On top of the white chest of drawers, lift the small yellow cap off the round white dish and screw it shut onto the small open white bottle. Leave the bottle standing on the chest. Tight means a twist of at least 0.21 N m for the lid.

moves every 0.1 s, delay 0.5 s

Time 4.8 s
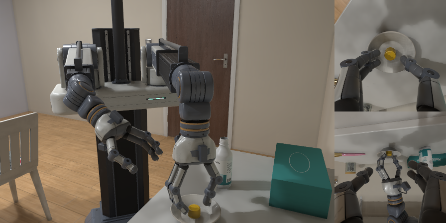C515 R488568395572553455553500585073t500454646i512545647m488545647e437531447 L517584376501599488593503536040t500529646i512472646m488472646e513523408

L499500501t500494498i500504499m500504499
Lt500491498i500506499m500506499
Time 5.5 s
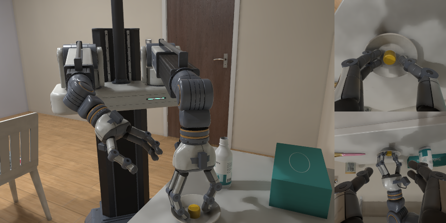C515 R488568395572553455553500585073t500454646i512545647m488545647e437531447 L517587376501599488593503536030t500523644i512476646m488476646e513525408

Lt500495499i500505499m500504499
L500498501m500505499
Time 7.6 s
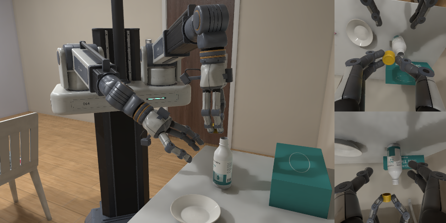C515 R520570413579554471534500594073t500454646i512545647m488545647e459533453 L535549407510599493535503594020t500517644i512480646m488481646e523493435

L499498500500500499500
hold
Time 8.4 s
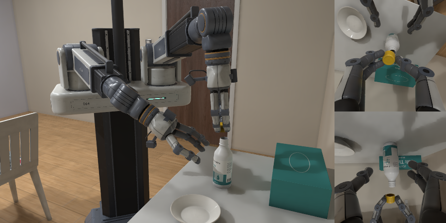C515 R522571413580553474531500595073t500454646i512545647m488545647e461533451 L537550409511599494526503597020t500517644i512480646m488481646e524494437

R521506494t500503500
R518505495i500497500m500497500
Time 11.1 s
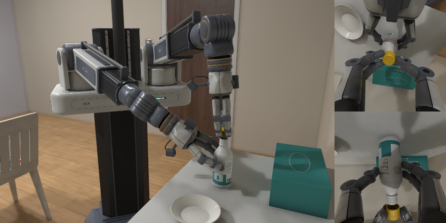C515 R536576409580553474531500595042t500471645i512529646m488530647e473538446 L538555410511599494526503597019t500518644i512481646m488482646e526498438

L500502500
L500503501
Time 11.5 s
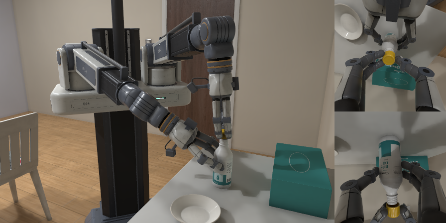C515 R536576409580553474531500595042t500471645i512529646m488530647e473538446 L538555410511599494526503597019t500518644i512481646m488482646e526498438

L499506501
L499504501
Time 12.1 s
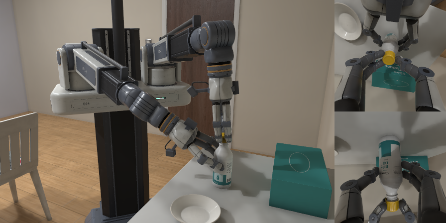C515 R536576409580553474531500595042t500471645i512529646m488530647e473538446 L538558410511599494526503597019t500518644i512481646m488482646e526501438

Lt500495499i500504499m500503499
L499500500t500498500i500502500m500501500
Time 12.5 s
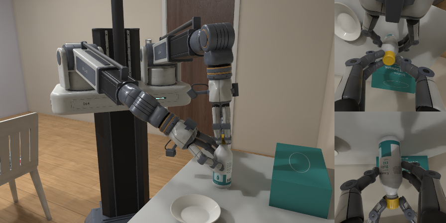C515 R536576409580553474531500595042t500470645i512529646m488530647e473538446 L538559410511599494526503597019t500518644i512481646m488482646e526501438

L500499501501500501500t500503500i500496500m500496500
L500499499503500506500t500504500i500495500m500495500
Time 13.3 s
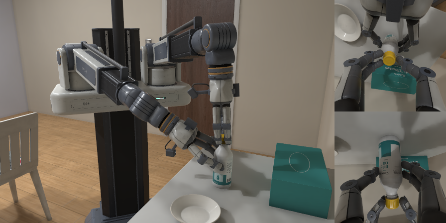C515 R536576409580553474531500595042t500470645i512529646m488530647e473538446 L538559410505600497525501597028t500522645i512477646m488477646e529501435

L499499501500449500500
L500498501500449500500
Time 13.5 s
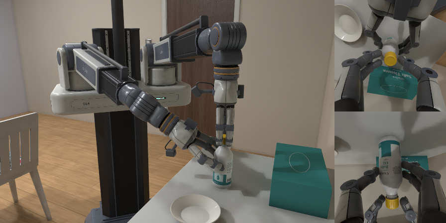C515 R536576409580553474531500595042t500471645i512529646m488530647e473538446 L538559409500600500505500600034t500526645i512474646m488474646e531501433

L500498501500448500500
L500498501500448500500
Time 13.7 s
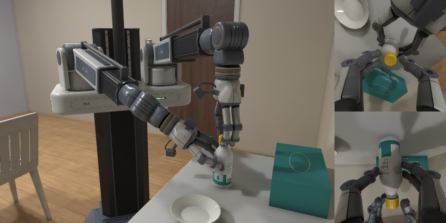C515 R536576409580553474531500595042t500470645i512529646m488530647e473538446 L538559410500600500468500595036t500527646i512474646m488474646e531501433

L499499501500448500500
L499499501500448500500
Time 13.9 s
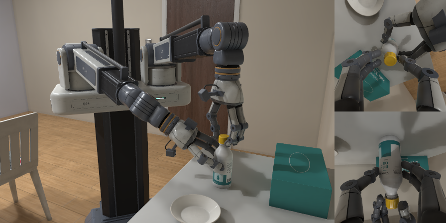C515 R536576409580553474531500595042t500471645i512529646m488530647e473538446 L538559410500600500435500576036t500527646i512474647m488474647e531501433

L499499501500448500500
L500498501500449500500
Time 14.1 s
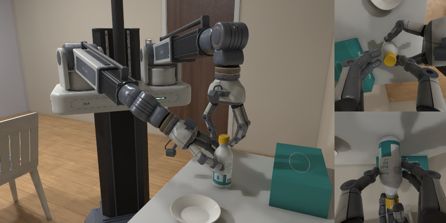C515 R536576409580553474531500595042t500471645i512529646m488530647e473538446 L538559410500600500411500546036t500527646i512474647m488474647e531501433

L500498501500449500500
L499499501500448500500
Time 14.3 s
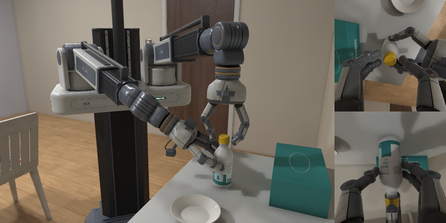C515 R536576409580553474531500595042t500471645i512529646m488530647e473538446 L538559410500600500400500509036t500527646i512474647m488474647e531501433

L499499500500448500500
L499499500500448500500
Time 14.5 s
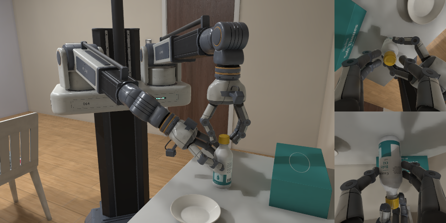C515 R536576409580553474531500595042t500471645i512529646m488530647e473538446 L538559410500600500404500471036t500527646i512474647m488474647e531501433

L500498501500452500500
L500498501501470500500
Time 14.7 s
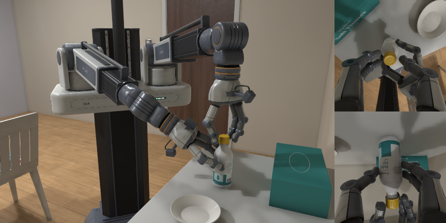C515 R536576409580553474531500595042t500471645i512529646m488530647e473538446 L538559410500600500422500438036t500527646i512474647m488474647e531501434

L500499501501489500500
L499499501500498500500
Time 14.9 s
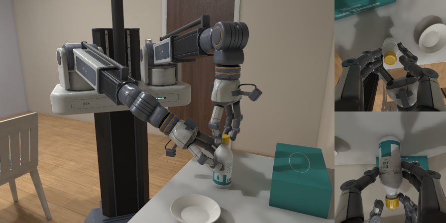C515 R536576409580553474531500595042t500471645i512529646m488530647e473538446 L538559410500600500451500413036t500527646i512474647m488474647e531501434

hold
Rt500511497i500491498m500490497 Lt500499500i500501500m500501500
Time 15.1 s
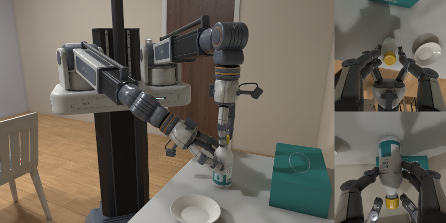C515 R536576409580553474531500595042t500471645i512529646m488530647e473538446 L538559409500600499487499401036t500527646i512474647m488474647e531501434

Rt500520494i500485496m500483495 L500499499t500495499i500504499m500504499
Rt500528490i500479494m500478493 L501500498t500496500i500504500m500504500
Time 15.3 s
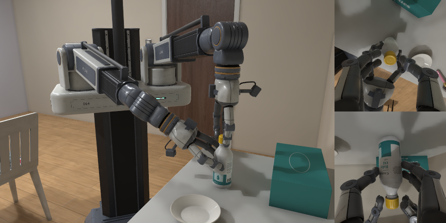C515 R536576409580553474531500595042t500471645i512529646m488530647e473538446 L538558410500600500504500400036t500527646i512474647m488474647e531501433

Rm500478493 Lt500490500i500511500m500511500
Rt500528489i500479494m500477493 L500499500t500493498i500506499m500506499
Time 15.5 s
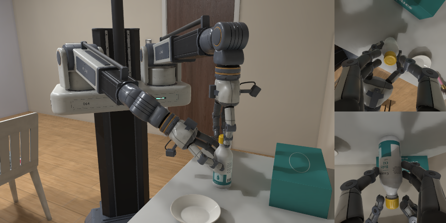C515 R536576409580553474531500595042t500471645i512529646m488530647e473538446 L538559410500600500505500400036t500527646i512474647m488474647e531501433

Lt500498500i500503500m500503500
Lt500496499i500504499m500504499
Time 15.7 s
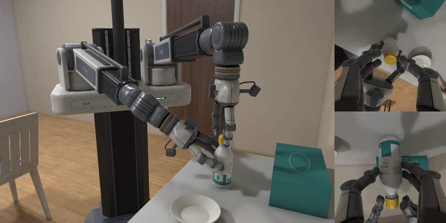C515 R536576409580553474531500595041t500471645i512529646m488530647e473538446 L538559410500600500505500400035t500527646i512474647m488474647e531501433

Lt500486495i500512496m500512496
Lt500476489i500519492m500520492
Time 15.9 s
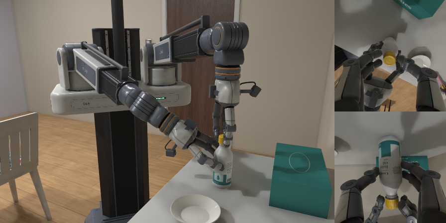C515 R536576409580553474531500595040t500471645i512528646m488529646e473538446 L538559409500600500505500400029t500523645i512477647m488477647e531501433

Lt500474487i500521491m500522491
hold
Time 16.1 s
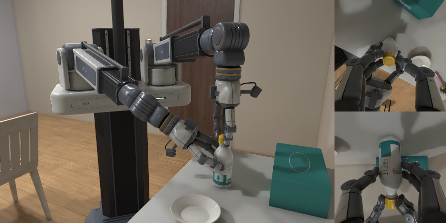C515 R536576409580553474531500595040t500471645i512528646m488529646e473538446 L538559409500600500505500400021t500519645i512481647m488481647e531501433

L500499501m500522491
R500500501 L500501501500501500500
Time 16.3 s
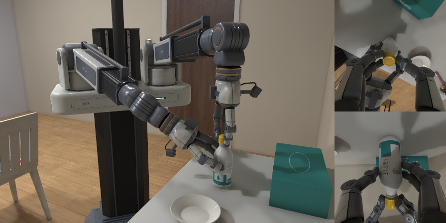C515 R536576409580553474531500595040t500472645i512528646m488529646e473538446 L538559409500600500505500400020t500519645i512481647m488481647e531501433

L500501501500509500500
R499501501 L499500500500519500500
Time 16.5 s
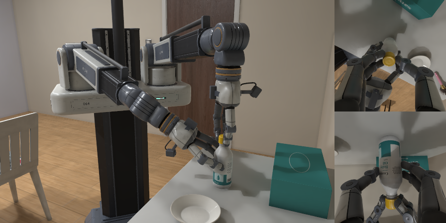C515 R536576409580553474531500595040t500472645i512528646m488529646e473538446 L538559409500600500505500400017t500517645i512483646m488482646e531501433

L499501500499534500500
R499502501 L499501500499546500500
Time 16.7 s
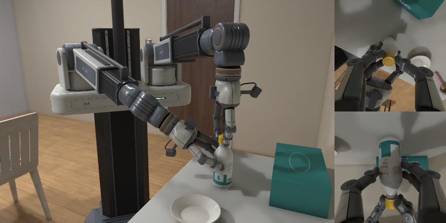C515 R536576409580553474531500595040t500472645i512528646m488529646e473538445 L538559409500600500504500400017t500516644i512483646m488482646e531501433

L499500501500552500500
L499501500500553500500
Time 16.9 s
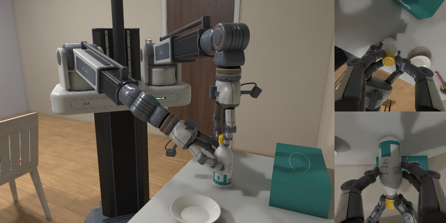C515 R536576409580553474531500595040t500472645i512528646m488529646e473538445 L538559409500600500502500400017t500516644i512483646m488482646e532501432

L499501500499553500500
L499500500499553500500
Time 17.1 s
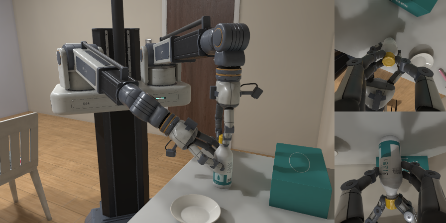C515 R536576409581553474531500595040t500472645i512528646m488529646e473538446 L538559409500600500485500401017t500516644i512483646m488482646e532501432

L499500500499553500500
L499501500500553500500
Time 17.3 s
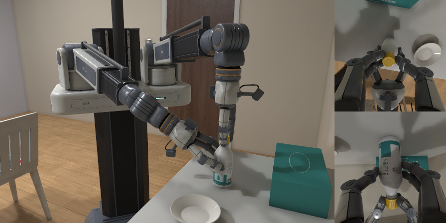C515 R536576409581553474531500595040t500472645i512528646m488529646e473538446 L538559409500600500451500413017t500516644i512483646m488482646e531501432

L500501501500553500500
L500500500499553500500
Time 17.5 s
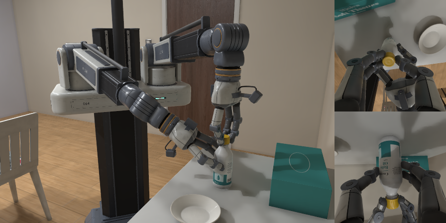C515 R536576409581553473531500595040t500472645i512528646m488529646e473538446 L538560409500600500421500438017t500516644i512483646m488482646e531502432

L500500500499553500500
L500501500500553500500
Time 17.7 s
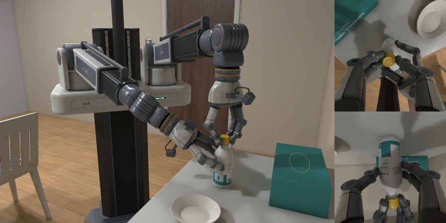C515 R536576409581553473531500595040t500472645i512528646m488529646e473538445 L538560409500600500404500472017t500516644i512483646m488482646e531502433

L500501501500553500500
L500501500500553500500
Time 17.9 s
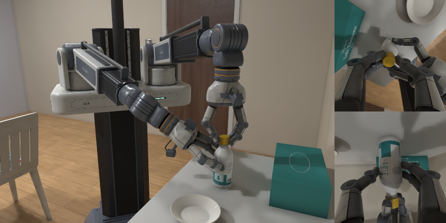C515 R536576409581553473531500595040t500472645i512528646m488529646e473538445 L538560409500600500401500511017t500516644i512483646m488482646e531502433

L500501500500553500500
L500501500500553500500
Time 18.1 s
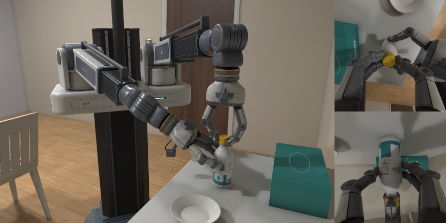C515 R536576409581553473531500595040t500472645i512528646m488529646e473538445 L538560409500600500412500548017t500516644i512483646m488482646e531502433

L500501500500553500500
L500501500500553500500
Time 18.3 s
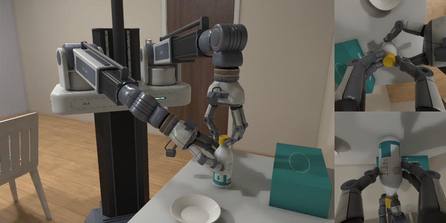C515 R536576409581553473531500595040t500472645i512528646m488529646e473538445 L538560410500600500437500577017t500517644i512483646m488482646e531502433

L500501500500553501500
L500501500500553501500
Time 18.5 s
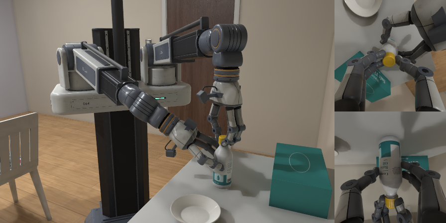C515 R536576409581553473532500595040t500472645i512528646m488529646e473538445 L538560410500600500470500596017t500517644i512483646m488482646e531502433

L500501500500553500500
L500501500500553500500
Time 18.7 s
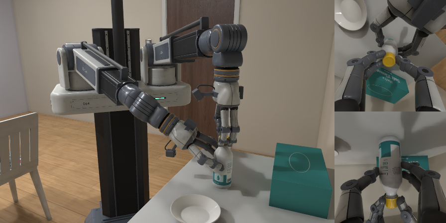C515 R536576409581553473532500595040t500472645i512528646m488529646e473538445 L538560410500600500509500600017t500517644i512483646m488482646e531502433

L500501500500554500500
L500501500500552500500
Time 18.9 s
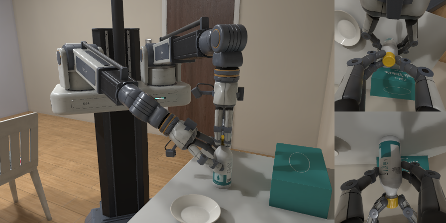C515 R536576409581553473532500595040t500472645i512528646m488529646e473538445 L538560410500600500546500589017t500517644i512483646m488482646e531502433

L500500500500545500500
L500500500500536500500
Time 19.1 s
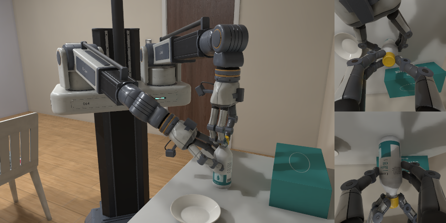C515 R536576409581553473531500595040t500472645i512528646m488529646e473538445 L538560410500600500576500565017t500516644i512483646m488482646e531502433

L500500500500525500500
L500500500500515500500
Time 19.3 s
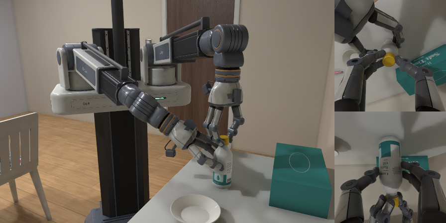C515 R536576409581553473531500595040t500472645i512528646m488529646e473538446 L538560410500600500595500531017t500516644i512483646m488482646e532502433

L500500501500508500500
hold
